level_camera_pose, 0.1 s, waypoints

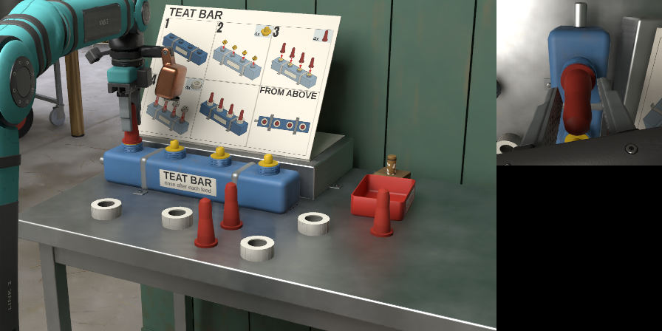R -245 454 1603, 0 100 0, 23 0 97, 38. Camera 583, 0 32 95, 100 1 0
R439613651500600500523500597038

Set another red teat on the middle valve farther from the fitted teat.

R441594648500600500521500598038
